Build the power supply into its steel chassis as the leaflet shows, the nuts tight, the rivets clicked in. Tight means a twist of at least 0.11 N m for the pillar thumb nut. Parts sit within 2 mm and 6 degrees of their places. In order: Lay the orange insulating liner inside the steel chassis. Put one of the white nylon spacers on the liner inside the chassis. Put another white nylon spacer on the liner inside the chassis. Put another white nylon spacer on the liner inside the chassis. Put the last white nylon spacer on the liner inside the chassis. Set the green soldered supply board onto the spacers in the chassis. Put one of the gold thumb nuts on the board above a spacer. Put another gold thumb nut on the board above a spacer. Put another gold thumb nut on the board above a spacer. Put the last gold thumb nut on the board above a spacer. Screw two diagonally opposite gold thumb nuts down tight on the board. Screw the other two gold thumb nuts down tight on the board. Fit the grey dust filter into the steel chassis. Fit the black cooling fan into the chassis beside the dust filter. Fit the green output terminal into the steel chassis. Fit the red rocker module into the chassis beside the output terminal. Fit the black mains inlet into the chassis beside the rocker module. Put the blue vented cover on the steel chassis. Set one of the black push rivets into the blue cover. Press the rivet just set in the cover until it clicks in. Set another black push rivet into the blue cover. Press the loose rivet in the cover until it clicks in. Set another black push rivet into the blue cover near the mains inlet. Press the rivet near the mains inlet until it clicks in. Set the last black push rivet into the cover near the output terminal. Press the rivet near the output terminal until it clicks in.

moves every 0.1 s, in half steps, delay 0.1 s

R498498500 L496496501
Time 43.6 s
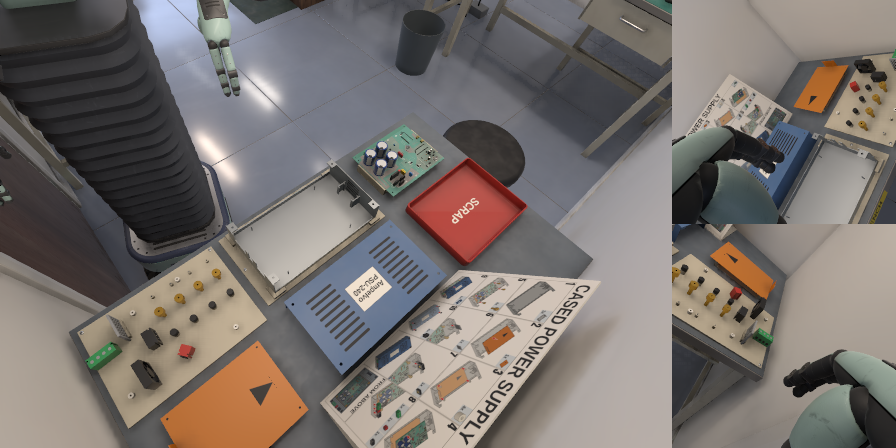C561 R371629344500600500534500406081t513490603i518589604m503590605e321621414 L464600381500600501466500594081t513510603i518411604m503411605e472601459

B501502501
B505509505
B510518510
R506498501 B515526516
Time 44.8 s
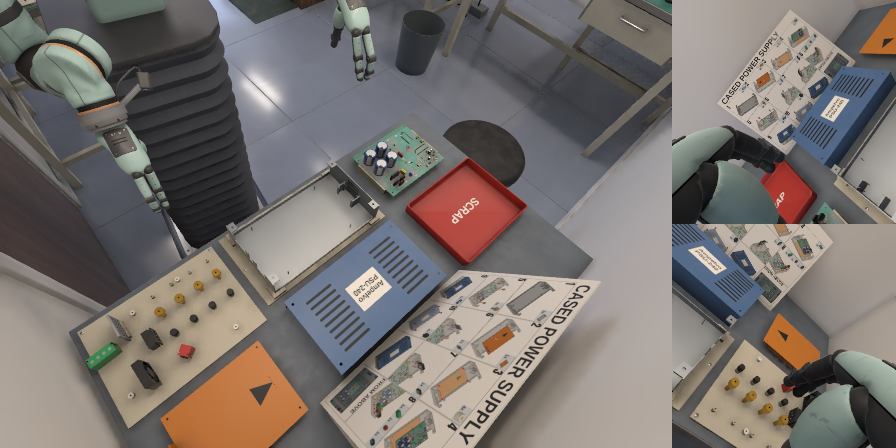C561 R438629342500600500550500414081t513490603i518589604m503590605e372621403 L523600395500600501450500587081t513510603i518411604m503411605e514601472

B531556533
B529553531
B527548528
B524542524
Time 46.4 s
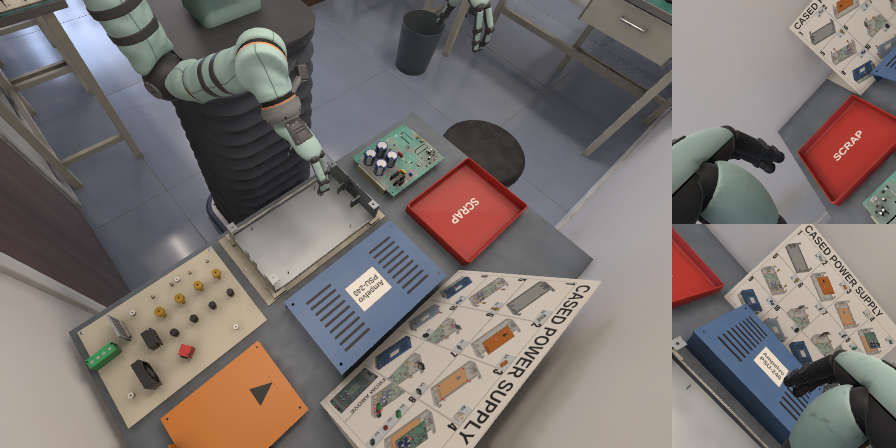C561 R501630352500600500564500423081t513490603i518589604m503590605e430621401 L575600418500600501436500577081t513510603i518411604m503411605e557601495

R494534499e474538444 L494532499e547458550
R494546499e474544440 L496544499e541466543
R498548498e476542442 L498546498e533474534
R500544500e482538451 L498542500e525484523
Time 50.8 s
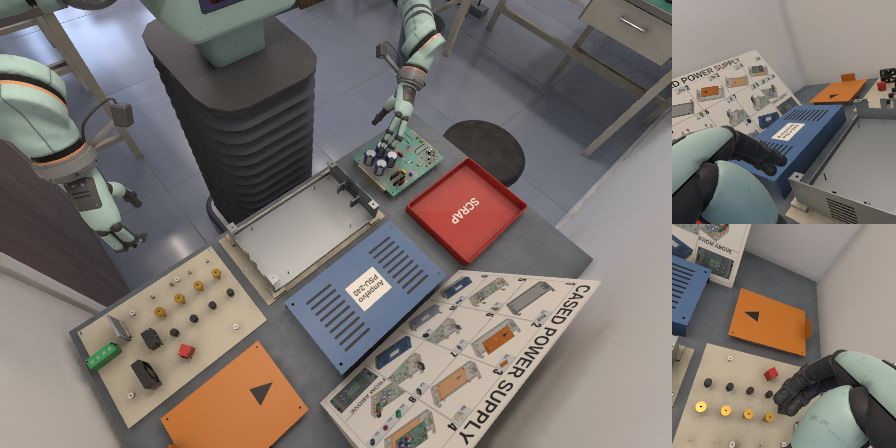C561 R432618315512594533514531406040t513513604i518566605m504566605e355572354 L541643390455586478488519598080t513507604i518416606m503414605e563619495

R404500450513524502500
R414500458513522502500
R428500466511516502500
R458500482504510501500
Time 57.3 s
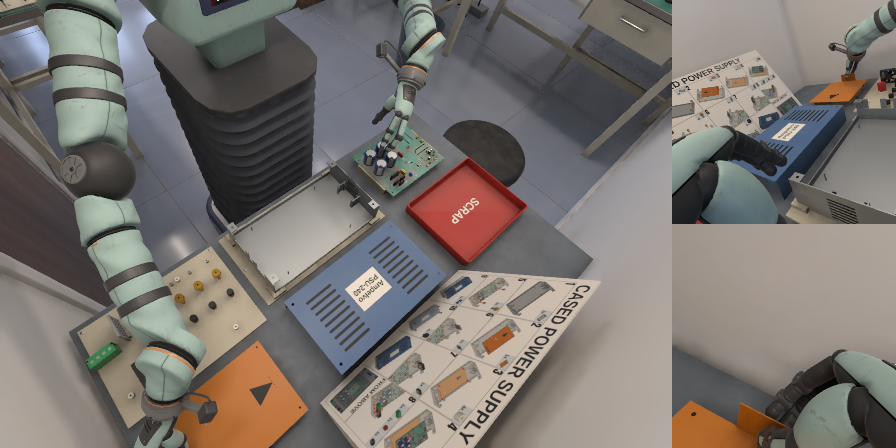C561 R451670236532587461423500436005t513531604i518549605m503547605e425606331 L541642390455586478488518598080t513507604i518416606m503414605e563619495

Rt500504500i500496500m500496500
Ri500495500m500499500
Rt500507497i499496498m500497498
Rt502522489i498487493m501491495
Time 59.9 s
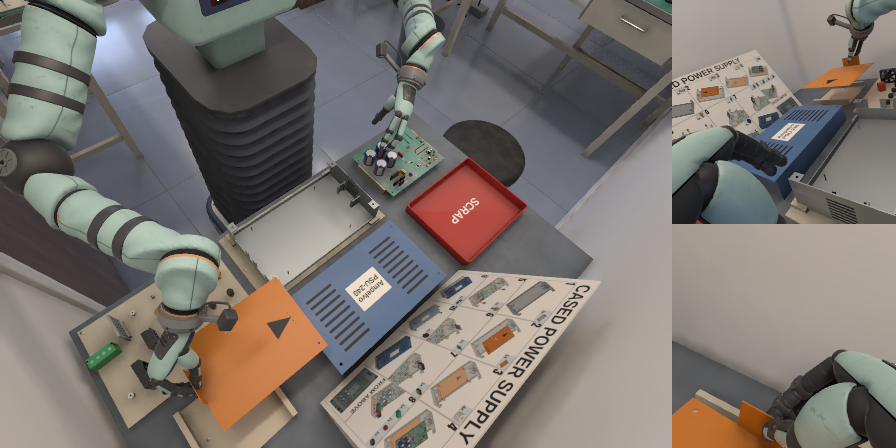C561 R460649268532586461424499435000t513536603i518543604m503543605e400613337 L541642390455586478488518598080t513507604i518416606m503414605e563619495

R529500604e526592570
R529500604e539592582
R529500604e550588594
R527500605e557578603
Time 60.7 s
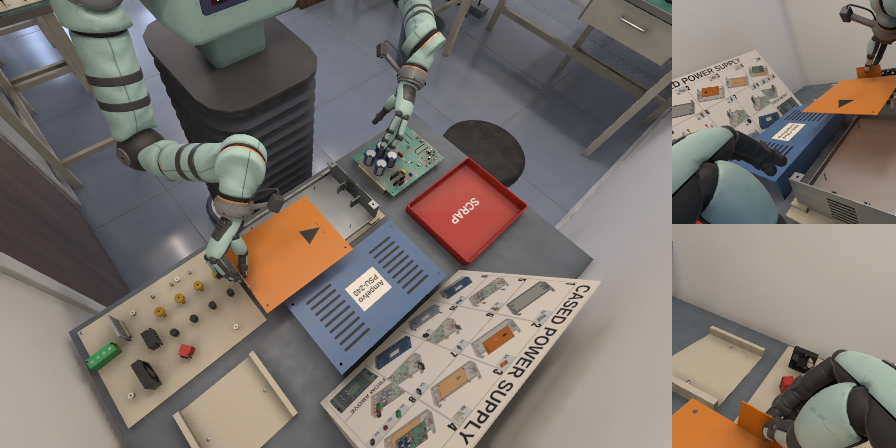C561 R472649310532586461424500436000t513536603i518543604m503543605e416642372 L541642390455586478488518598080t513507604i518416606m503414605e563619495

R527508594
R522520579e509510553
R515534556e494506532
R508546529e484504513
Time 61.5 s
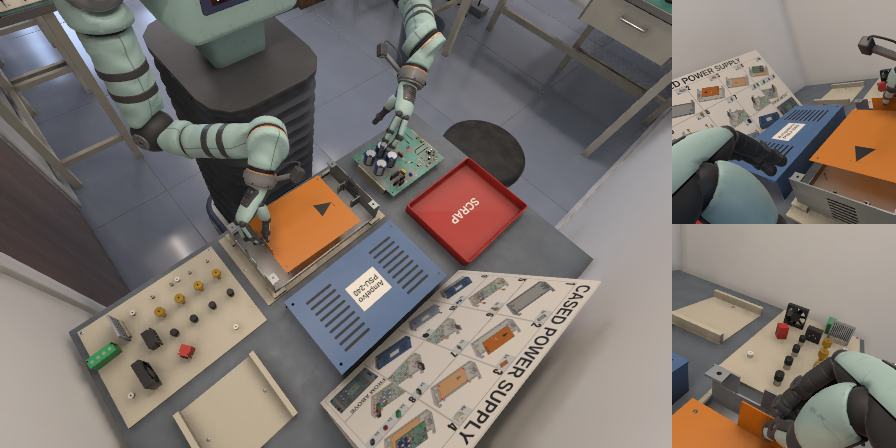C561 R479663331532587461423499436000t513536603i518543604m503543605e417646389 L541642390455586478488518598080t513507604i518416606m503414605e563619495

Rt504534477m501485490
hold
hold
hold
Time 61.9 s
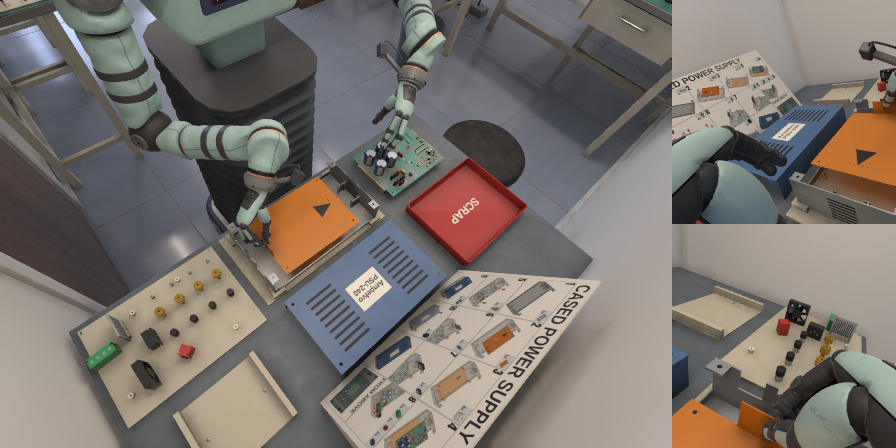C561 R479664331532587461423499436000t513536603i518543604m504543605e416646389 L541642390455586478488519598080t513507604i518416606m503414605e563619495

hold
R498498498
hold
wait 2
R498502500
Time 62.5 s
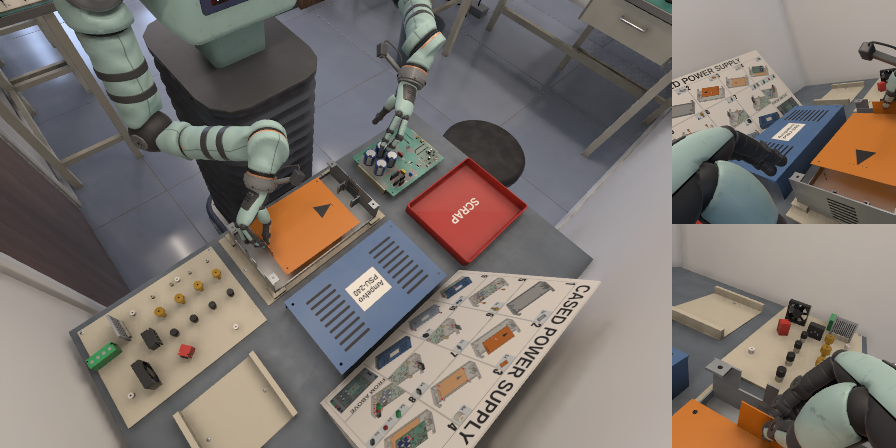C561 R479664331532587461423499436000t513536603i518543604m504543605e416646388 L541642390455586478488518598080t513507604i518416606m503414605e563619495

R498508500500498500500
R496512501
R496512501500498500500
R498510500500498500500
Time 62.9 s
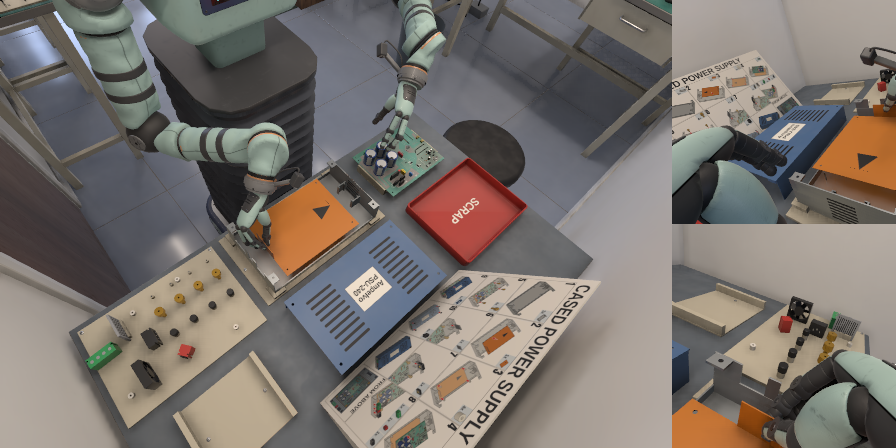C561 R479667331532587462424499435000t513536603i518543604m504543605e415646388 L541642390455586478488518598080t513507604i518416606m503414605e563619495

R498510502500498500500
R498506502500498500500
R498502500
R498506500
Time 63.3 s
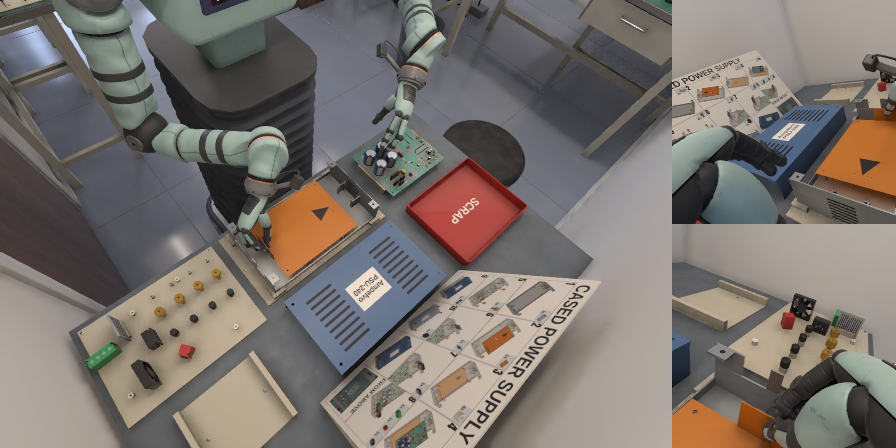C561 R479669331532587462425499434000t513536603i518543604m504543605e413646387 L541642390455586478488518598080t513507604i518416606m503414605e563619495

R498508500
R498504500
hold
hold
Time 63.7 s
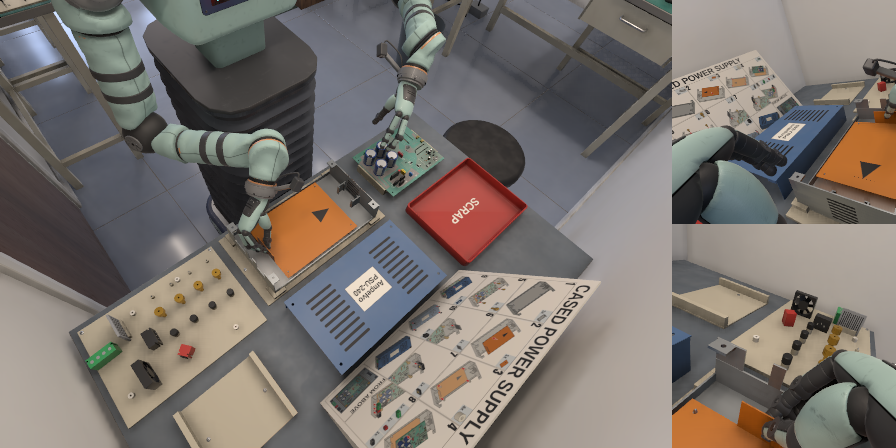C561 R479670331532587462425499434000t513536603i518543604m504543605e413646387 L541642390455586478488518598080t513507604i518416606m503414605e563619495

R498504500
R498510500
R498512500e494498491
R498510500
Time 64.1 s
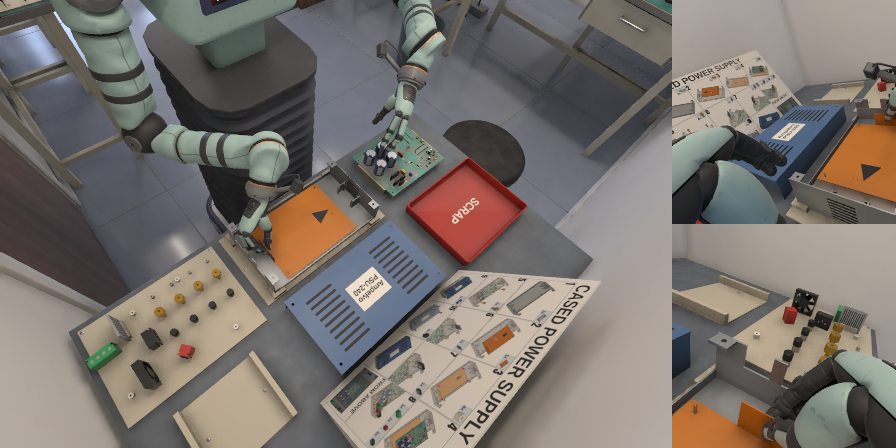C561 R479672331532587462425499434000t513536603i518543604m504543605e413646387 L541642390455586478488518598080t513507604i518416606m503414605e563619495

R498504500
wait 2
Rt501519491i499489494m500492495
Rt499500500i500499500m500499500
Rt500499500i500501500m500501500
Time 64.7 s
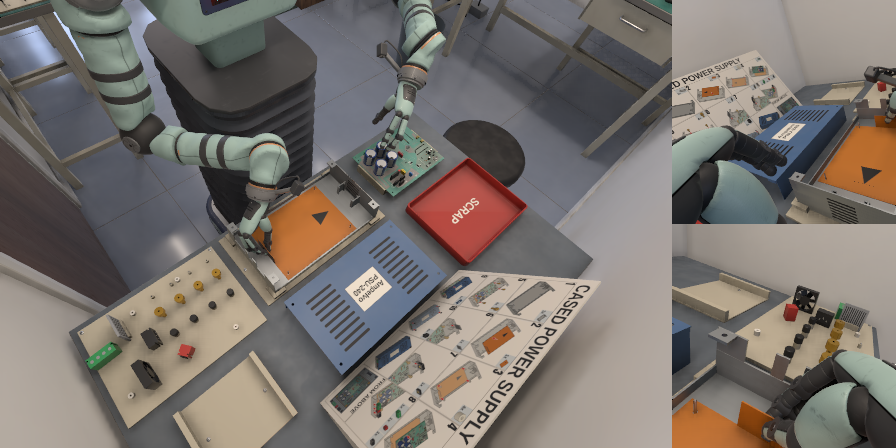C561 R479673331532587462425499434000t513536604i518543604m504543605e412646386 L541642390455586478488518598080t513507604i518416606m503414605e563619495

Rt500499500i500502500m501502500
Rt500499500i500502500m500502500
Rt500498500i500503500m500503500
Rt500494500i500507500m500507500
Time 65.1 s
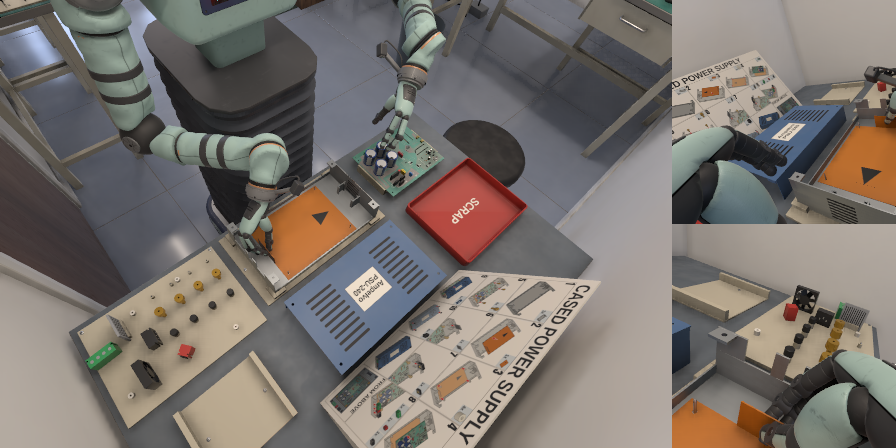C561 R479673331532587462425499434000t513533604i518545605m504545605e412646386 L541642390455586478488518598080t513507604i518416606m503414605e563619495

Rm500506500
Ri500504501
Rm500503500
Rm500503500
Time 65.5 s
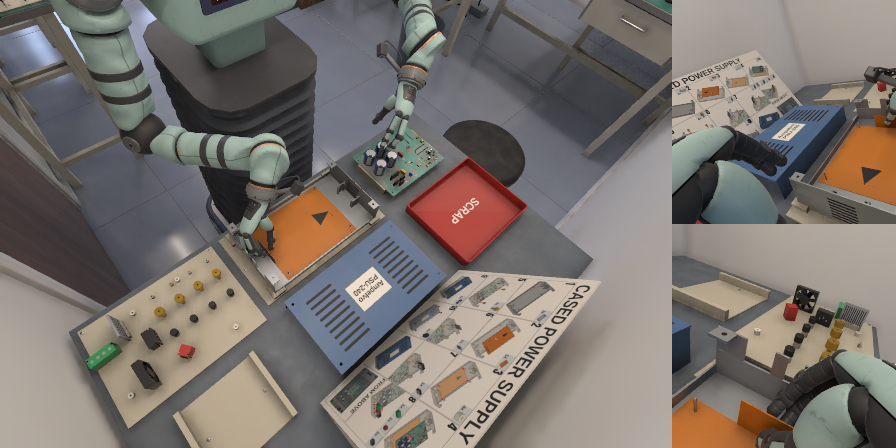C561 R479673331532587462425499434011t513527604i518552605m504551605e412646386 L541642390455586478488519598080t513507604i518416606m503414605e563619495

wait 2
Rm500502501
R498478498
R498442498
R498426500500494500500e509500502
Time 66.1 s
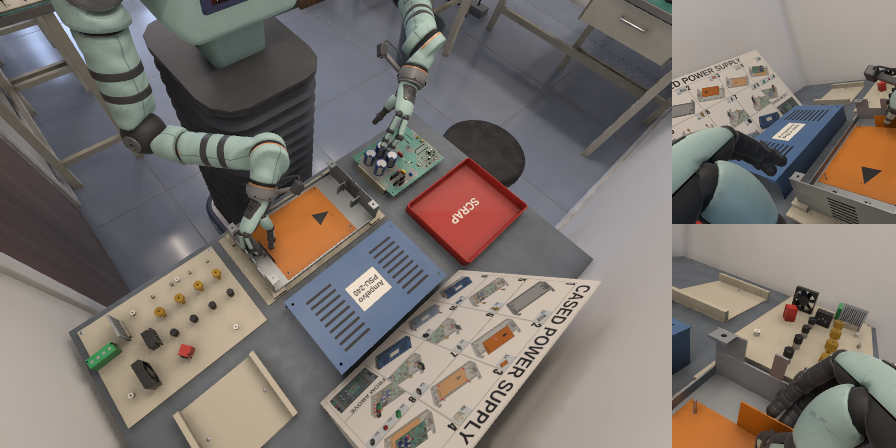C561 R479670331532587462425499434012t513527604i518552605m503552605e414646388 L541642390455586478488518598080t513507604i518416606m503414605e563619495

R496438501498484500500
R496456499498474500500m500499500
R495472497500468500500e466496482
R495480497500464500500
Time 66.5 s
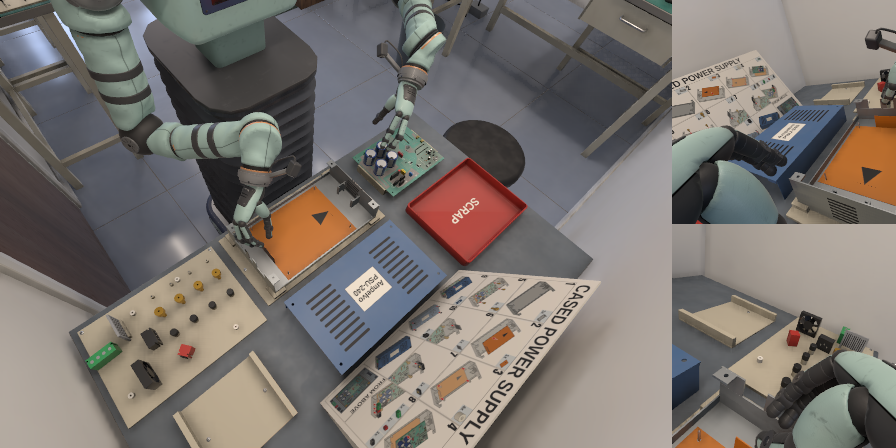C561 R479659331536587465433498426012t513527604i518551605m503553606e411645385 L541642390455586478488519598080t513507604i518416606m503414605e563619495

R496482499500462500500
R498482498500462500500
R498482498500464500500
R498486498500472498500e457476460
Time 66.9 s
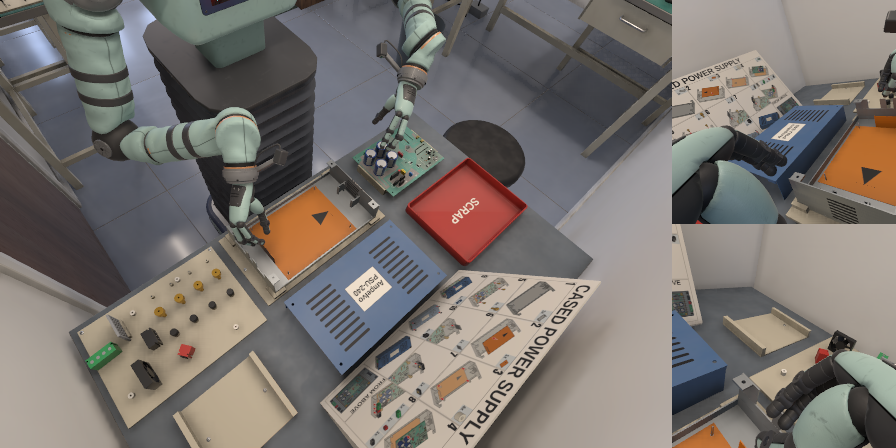C561 R479655331544587477457498410012t513527604i518551605m503552605e401643378 L541642390455586478488519598080t513507604i518416606m503414605e563619495

R496492501e477484476
R496496501500496500500e494496493
hold
hold
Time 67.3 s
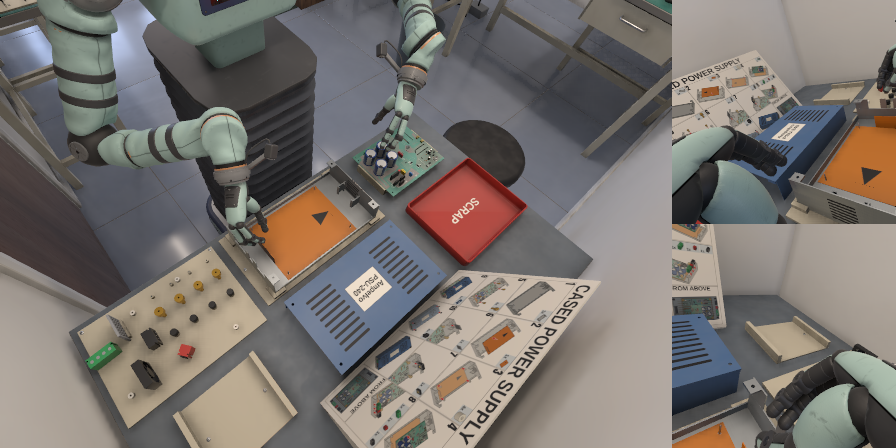C561 R478654331547587483469498405012t513527604i518551605m503552605e395639373 L541642390455586478488518598080t513507604i518416606m503414605e563619495

Rt500499501i500502501
Rt499491502i499511502m500494495
Rt499478502i497524501m501484479
Rt500468499i497532498m501485466
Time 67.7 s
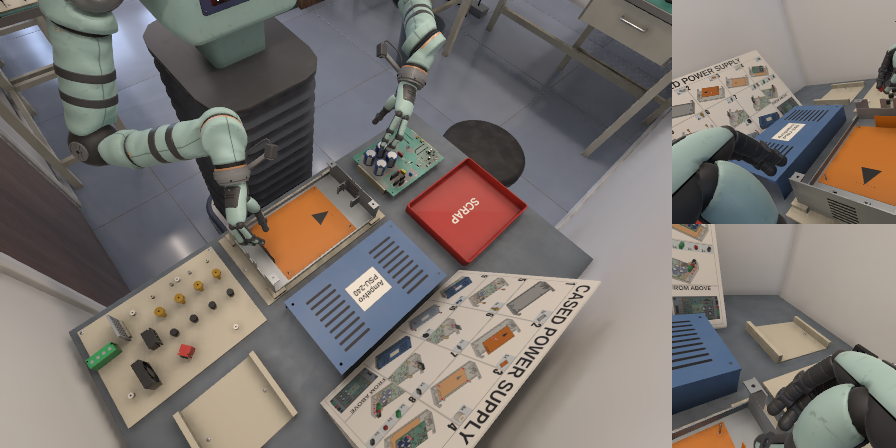C561 R478654331547587483469498405021t512519606i517562607m504545599e395640373 L541642390455586478488518598080t513507604i518416606m503414605e564619495

Rt500470497i496527496m501491467
Rm501500477
Ri498507498m501501489
hold
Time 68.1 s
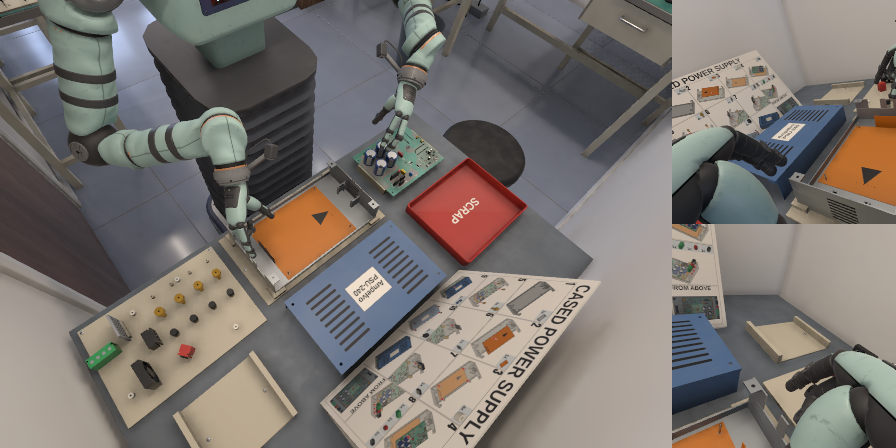C561 R478654331547587483469498405058t512492604i513587604m505536566e395640373 L541642390455586478488518598080t513507604i518416606m503414605e564619495

Rm500500498
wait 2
R491498465497464507500t501508501i500491501
R481498428493430514500t501512497i500485493e401386375
R472496414491418516500t500516491i500484489
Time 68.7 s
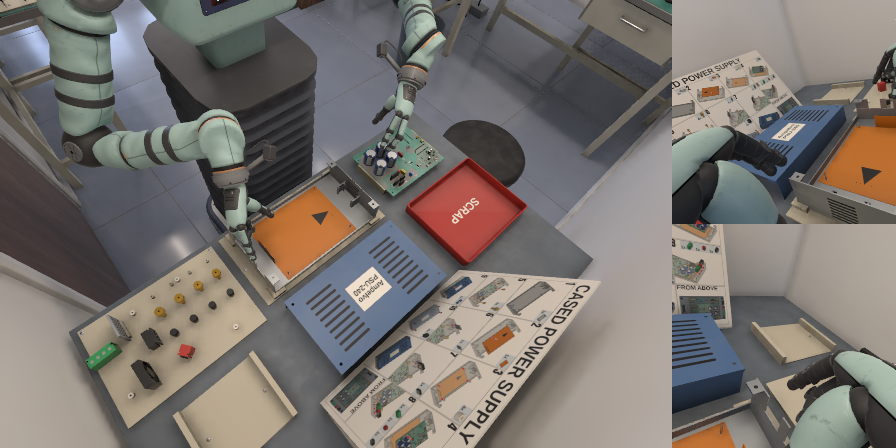C561 R478654328546588487479497402059t512491603i513587604m505537563e391636367 L541642390455586478488519598080t513507604i518416606m503414605e564619495

R472496414493414518500t500514487i500488487
R475494417493414518500t500510489i501490492
R478490421493418514500t501511494i501490497
R482490430492430512500t501510497i501490499e518374435
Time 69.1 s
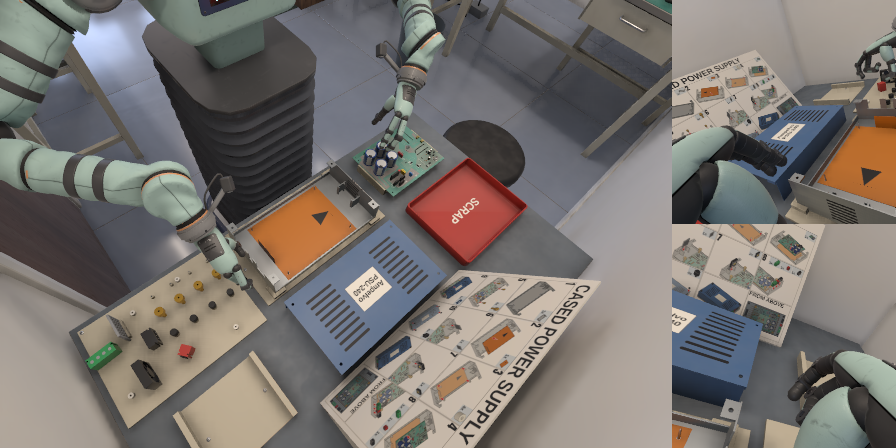C561 R472655310535593509542493410031t513509593i513568592m505537562e376604344 L541642390455586478488518598080t513507604i518416606m503414605e563619495

R484490440492442510500t501511499i500495500
R483492444494450509500t501508500i501495500
R485502444494450509500t500501501i500499500
R488518449492444510500t499501499i501493497m500500498
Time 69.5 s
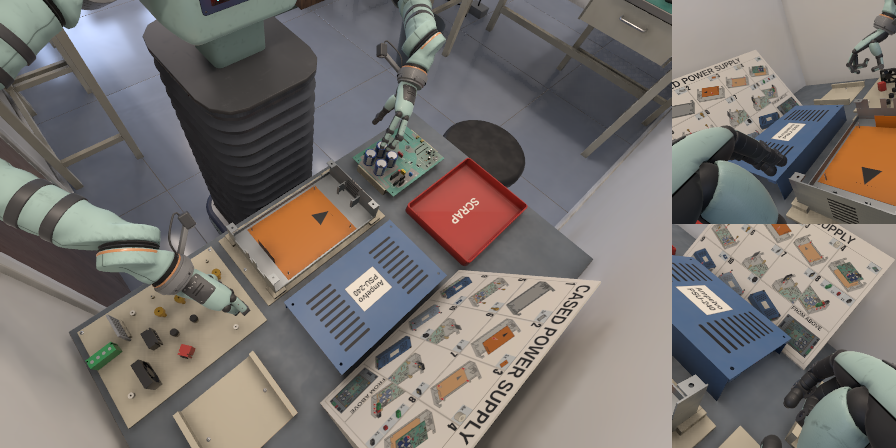C561 R468655297520596517579494439015t514520590i514559591m505537562e381583332 L541642390455586478488518598080t513507604i518416606m503414605e563619495

R492540469495458507500t499496500i500498500m500499500
R495556487498482502500t500502500m500500501
R497560496t501507498i501495499m500500499
R498554502t501500500i500500501m500501500
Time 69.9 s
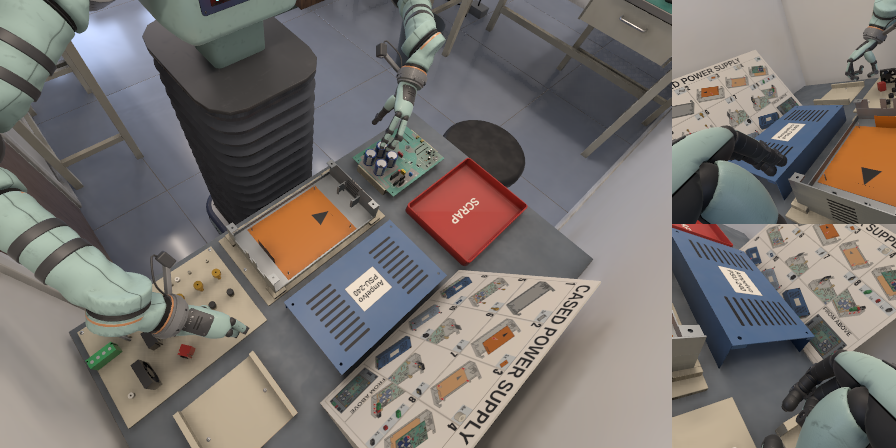C561 R466663289510598519593497464014t514520591i514556591m505536562e389594331 L541642390455586478488518598080t513507604i518416606m503414605e563619495

R501534504t500501499i500498500
R498512502t500499501i499503501m500500501
R498500502
hold
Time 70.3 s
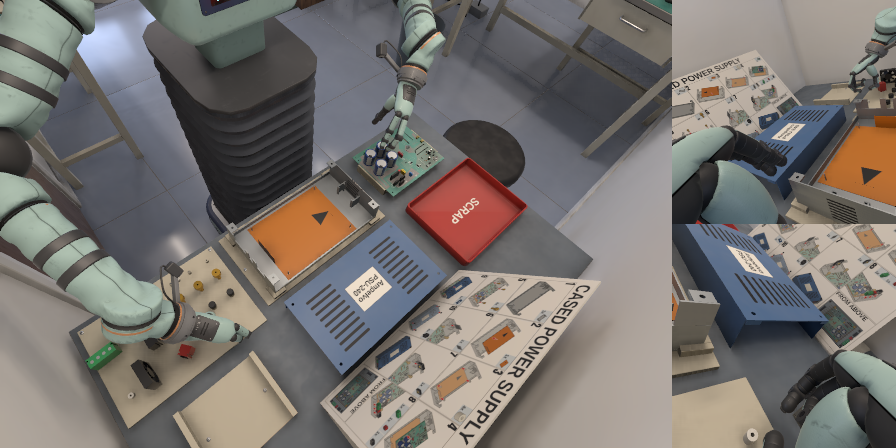C561 R466672288510598519593497464010t514523590i515554591m505537562e391600333 L541642390455586478488518598080t513507604i518416606m503414605e563619495

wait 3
R500496502
hold
R500496502
hold
hold
R502516510
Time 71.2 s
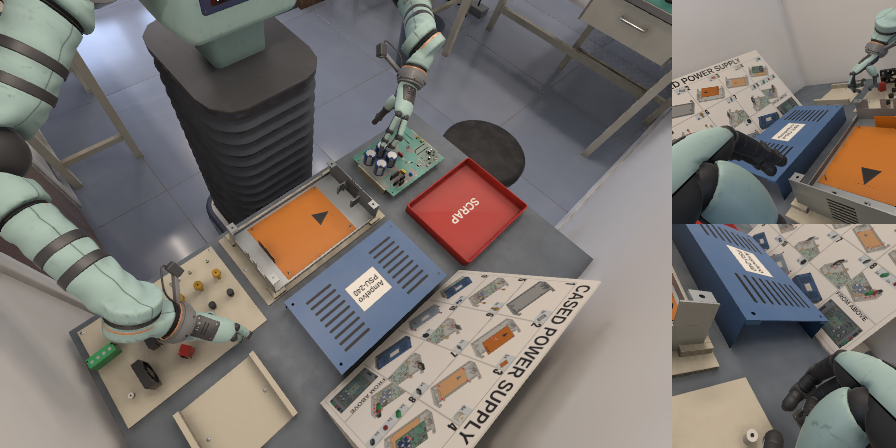C561 R466672289510598518593497464010t514523591i514556591m505537562e391599333 L541642390455586478488518598080t513507604i518416606m503414605e563619495

R503534516498498500500
R502536512
R501530506
R500516502
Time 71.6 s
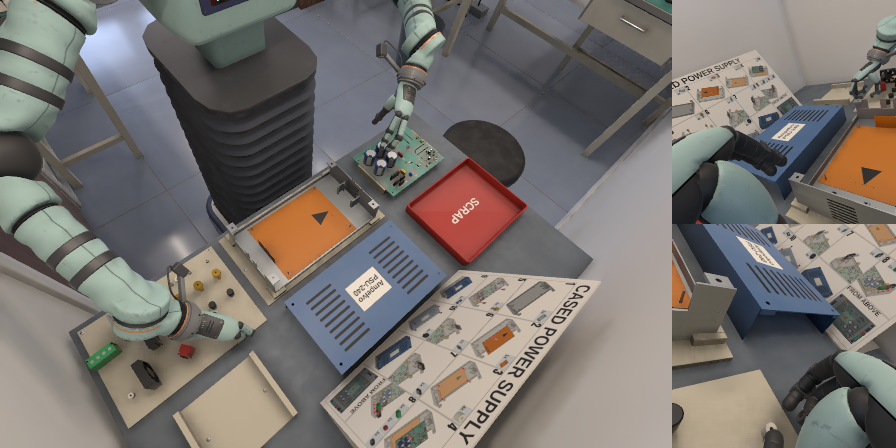C561 R467679291510598518594497465010t514523591i514556591m505537562e394605334 L541642390455586478488518598080t513507604i518416606m503414605e563619495

hold
R498496502
hold
hold
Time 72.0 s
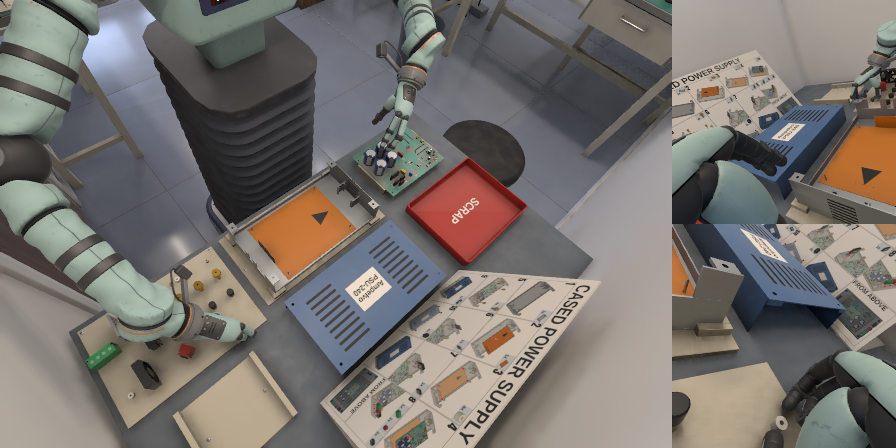C561 R467681291510598518594497465010t514523591i514556591m505537562e394605334 L541642390455586478488518598080t513507604i518416606m503414605e563619495

hold
R500498500t500505500i500495500
R500500500
hold
Ri500495500
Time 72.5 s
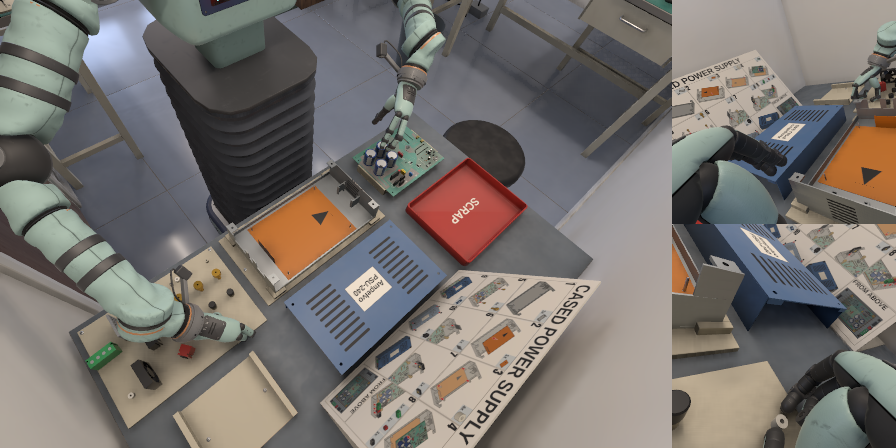C561 R467681290510598518594497465006t514526591i515553592m505537562e394605334 L541642390455586478488518598080t513507604i518416606m503414605e563619495

Ri500495500
Rt500501500i500495500
Rt500502500i500495500
Rt500500499i500499499
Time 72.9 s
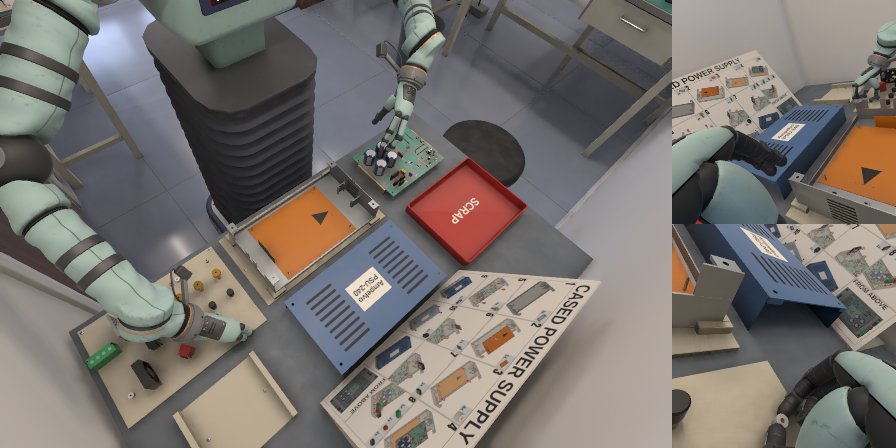C561 R467681290510598518594497465002t514528591i515548592m505537562e394605334 L541642390455586478488518598080t513507604i518416606m503414605e563619495

Rt501501498i501498498m500500498
R498492502m500500497
R498468502t501504499i501496499
R500444502m500500497
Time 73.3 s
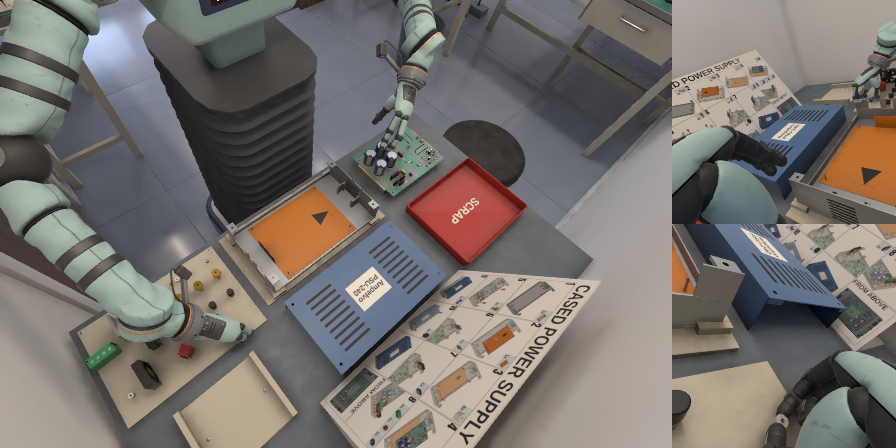C561 R467681290510598518594497465001t515528590i516547591m505537561e394605334 L541642390455586478488518598080t513507604i518416606m503414605e563619495

R501434504i500497499m500500497
R500432508
R501436526m500500498e474448491
R502446549500498500500
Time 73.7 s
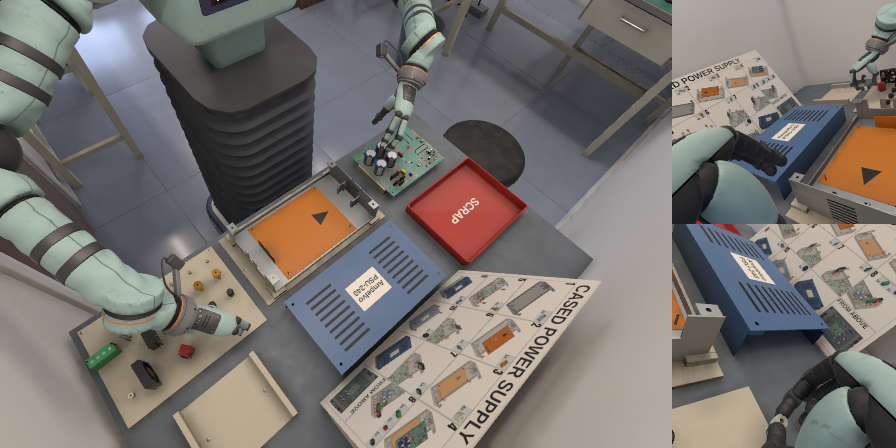C561 R467668291510598517593497465000t515529590i516547592m505537557e389596332 L541642390455586478488518598080t513507604i518416606m503414605e563619495

R503466573502496500500
R502486591502496500500
R504496599502496500500
R504498601502494498500
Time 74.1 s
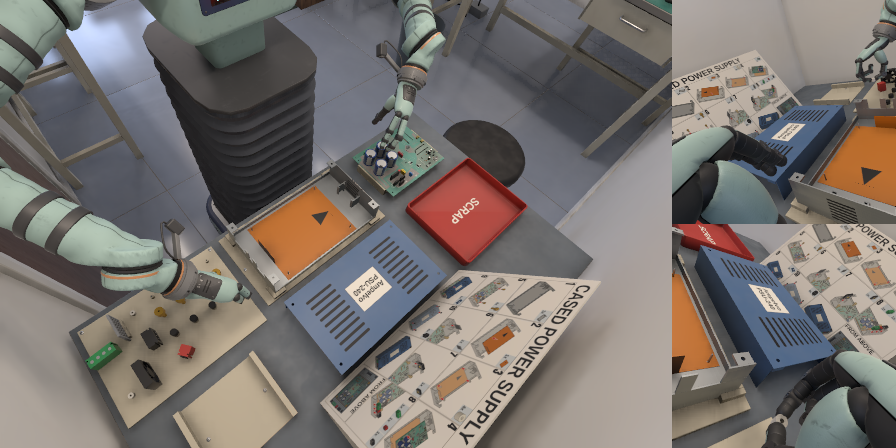C561 R467660308509598518594497467000t515529591i516547592m505537556e381585333 L541642390455586478488518598080t513507604i518416606m503414605e563619495

R504498601502494500500
R504498601502494500500
R506498601
R505500597500496500500
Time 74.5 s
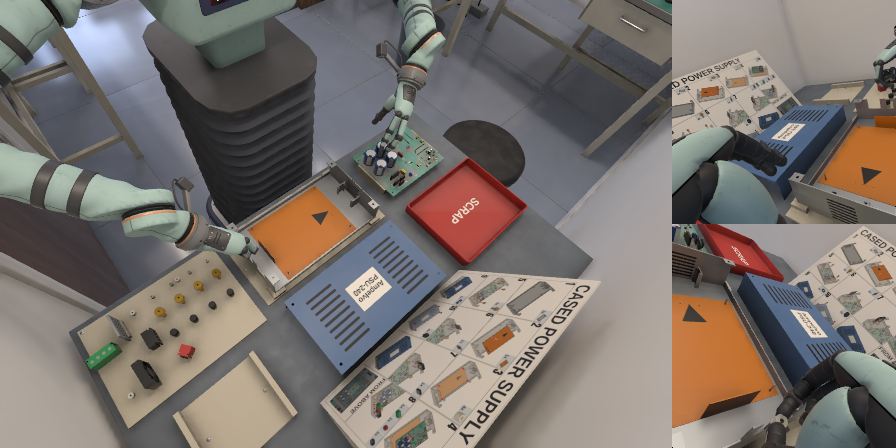C561 R469660330509598519596497471000t515529591i516547592m505537556e377587336 L541642390455586478488518598080t513507604i518416606m503414605e563619495

R504514579500496500500
R501530555
R500542531502498500500
R500546512
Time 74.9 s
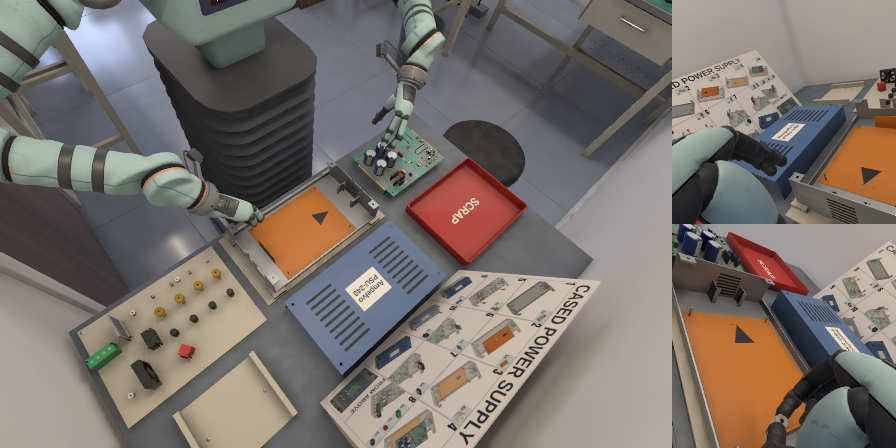C561 R469665345509598519596497472000t515529591i516547592m505537556e376596339 L541642390455586478488518598080t513507604i518416606m503414605e563619495

R498546502
R498540502
R498522502
hold
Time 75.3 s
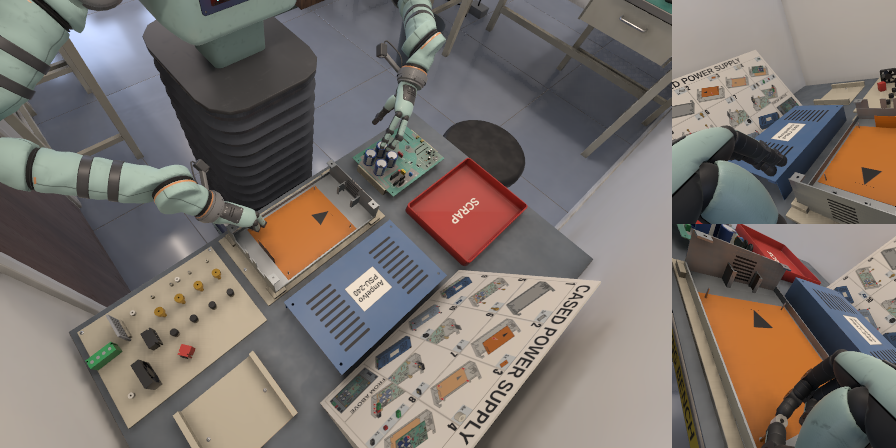C561 R470674346509598520596497473000t515529591i516547592m505537556e377601341 L541642390455586478488518598080t513507604i518416606m503414605e563619495

hold
hold
R502498498496500501500
R502498498494500499500
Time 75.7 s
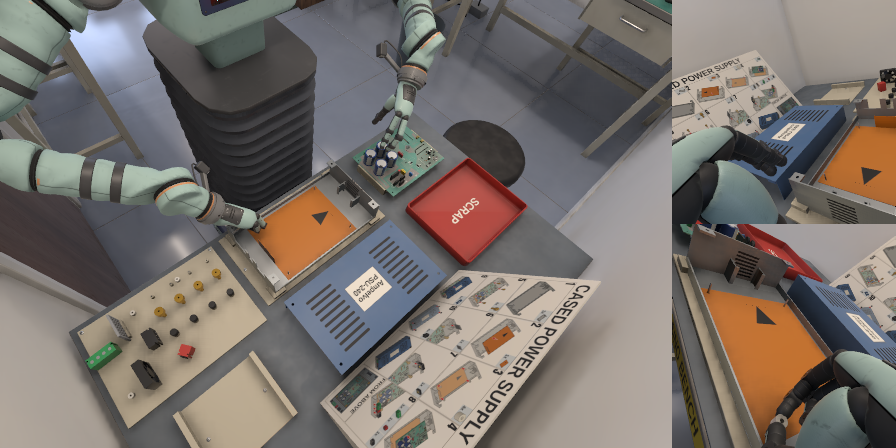C561 R469675346509598519596497473000t515529591i516547592m505537556e377602341 L541642390455586478488518598080t513507604i518416606m503414605e563619495

R500500500
R500502500
R500502500
R498504502
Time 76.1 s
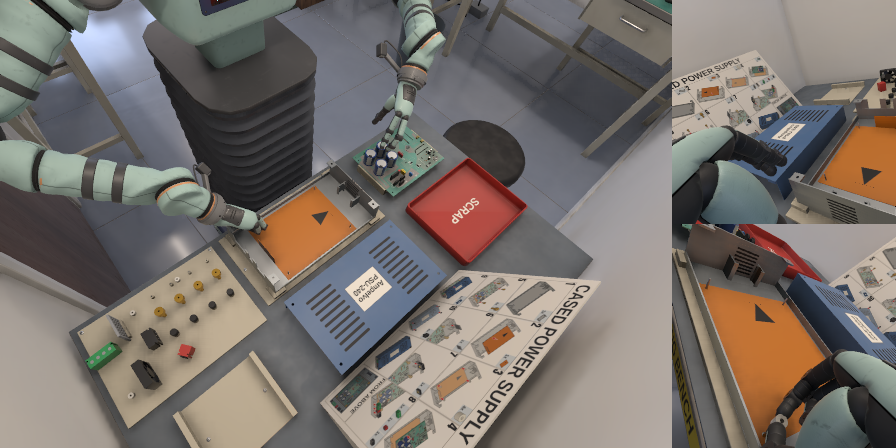C561 R470676345509598517596496473000t515529591i516547592m505537556e377603342 L541642390455586478488518598080t513507604i518416606m503414605e563619495

R498504502
R498504500
hold
hold
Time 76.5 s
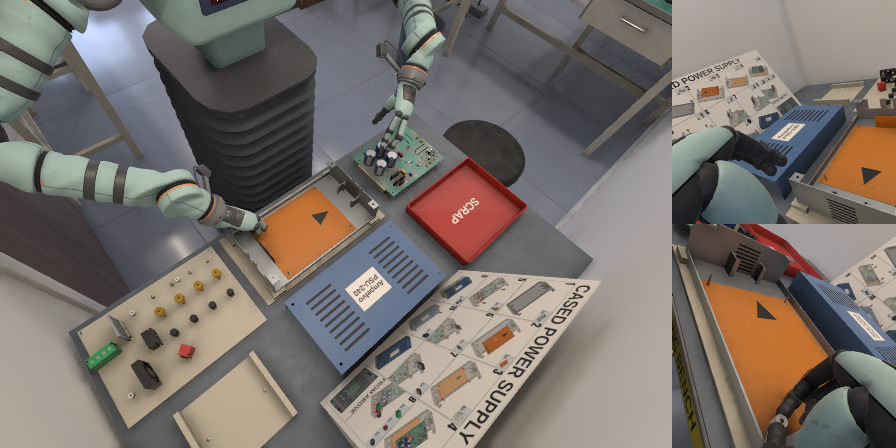C561 R470678345509598517596496473000t515529591i516547592m505537556e377604342 L541642390455586478488518598080t513507604i518416606m503414605e563619495

R500498502
hold
Rt500502499
Rt500501500i500499500
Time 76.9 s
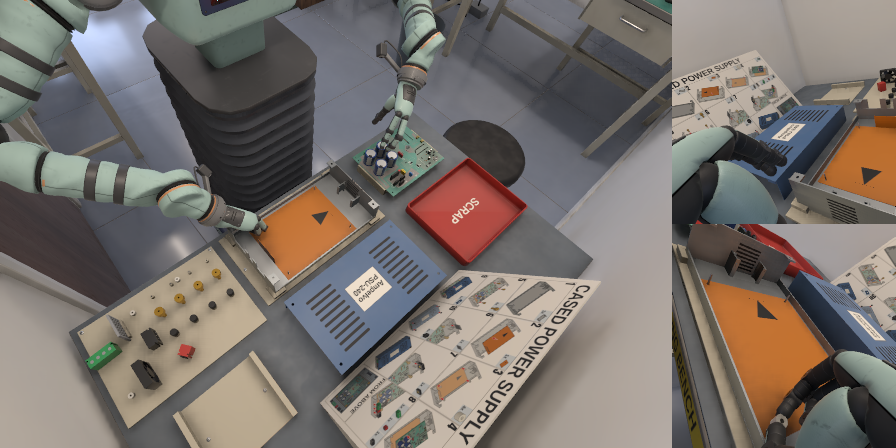C561 R470678345509598517596496473000t515529591i516547592m505537556e377604342 L541642390455586478488518598080t513507604i518416606m503414605e563619495

Rt500499500i500501500
Rt500499500i500502500
Rt500498500i500502500
Rt500497500i500503500
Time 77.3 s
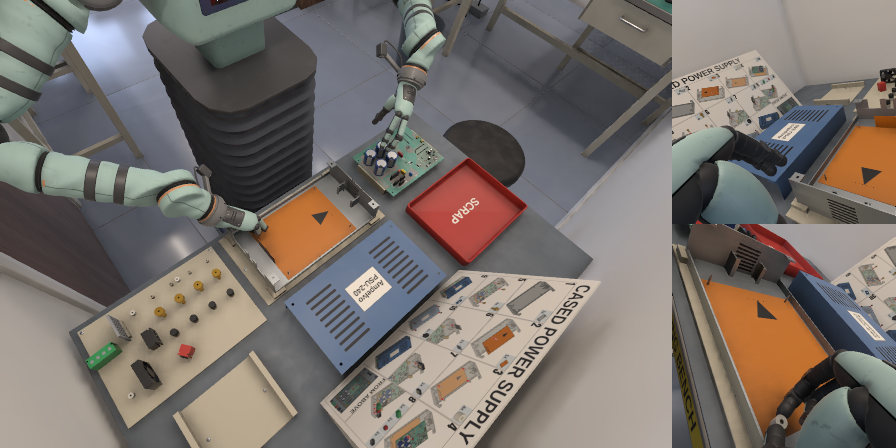C561 R470678345509598517596496473003t515527591i515548592m505537556e377604342 L541642390455586478488518598080t513507604i518416606m503414605e563619495

Rt500497500
Rt500498500i499504500m500500502
Rt500500499
Rt500501500m500500502
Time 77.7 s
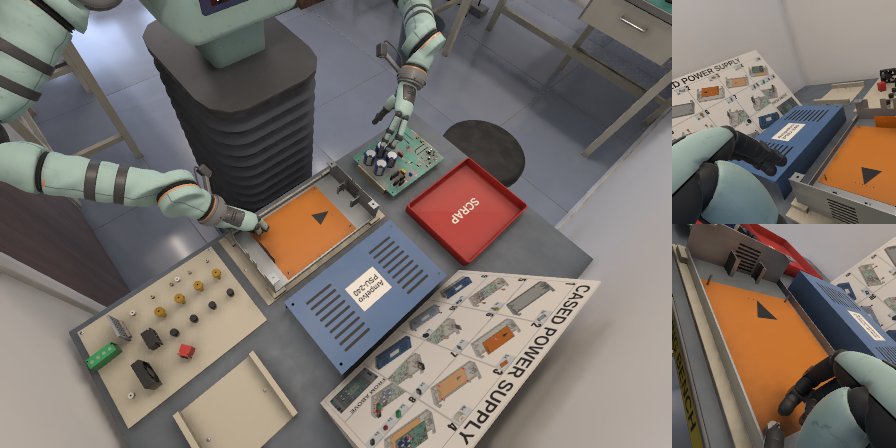C561 R470678345509598517596496473007t515525591i515552592m505537557e377604342 L541642390455586478488518598080t513507604i518416606m503414605e563619495

hold
Rm500500502
R498492502m500500503
R498466502m500500503
R498438500
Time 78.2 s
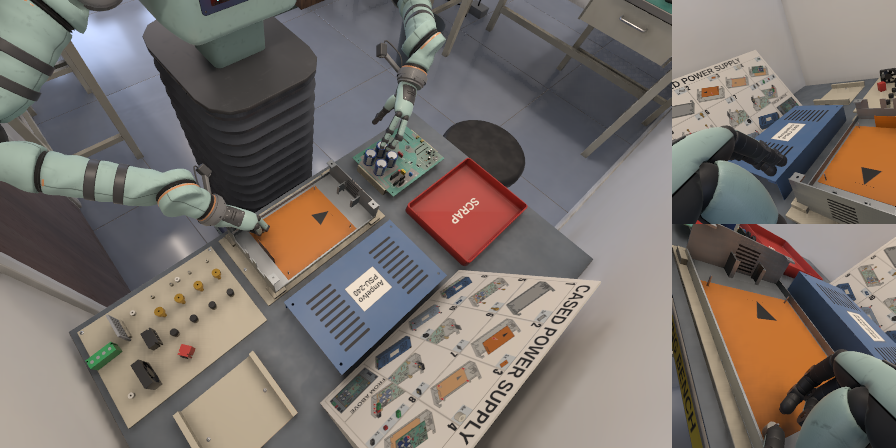C561 R470676345509598517596496473006t515526591i515553592m505536560e377603342 L541642390455586478488518598080t513507604i518416606m503414605e563619495

R500426502m500500502
R500426502
R498436502
R500450502
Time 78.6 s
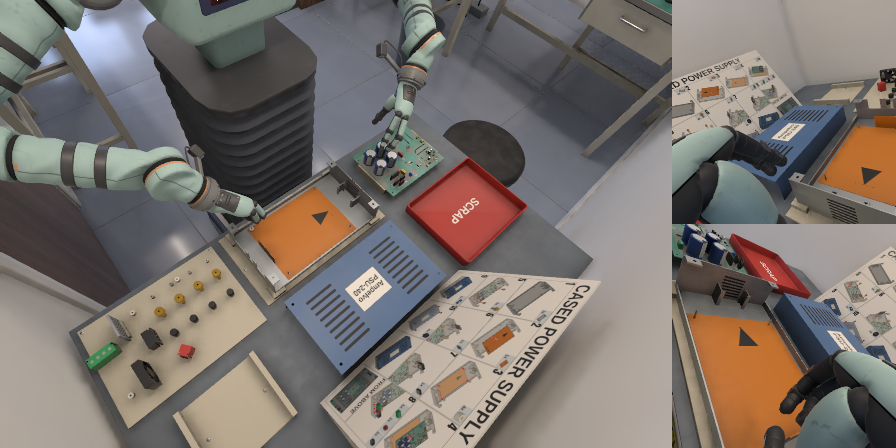C561 R470660345509598516596496473006t515526591i515553592m505536562e374592339 L541642390455586478488518598080t513507604i518416606m503414605e563619495

R500472502
hold
hold
hold
hold
